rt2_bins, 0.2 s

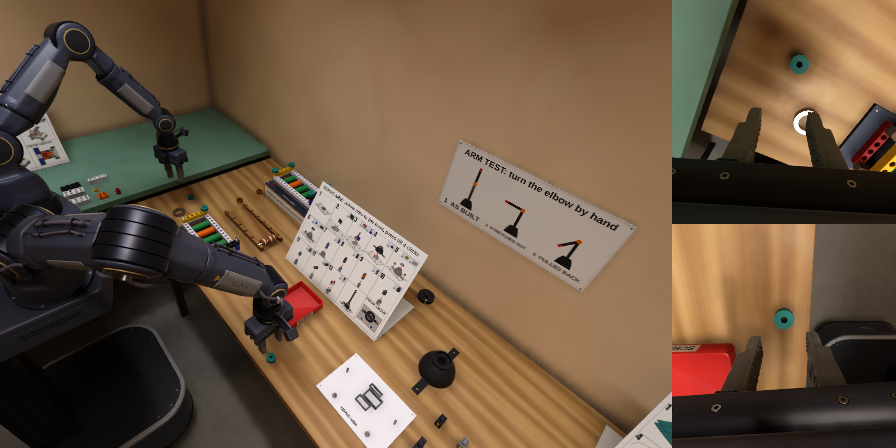R 400 -492 87, 0 -1 -100, -100 -8 0, 41. L 499 278 120, 0 -1 -100, 38 -92 0, 41. Base. Camera 134 -922 930, 55 52 -65, 74 -66 10

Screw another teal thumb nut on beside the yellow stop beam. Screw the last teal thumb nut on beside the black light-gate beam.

0 128 127 115 128 128 176 161 143 127 112 129 127 167 159 128 128 128
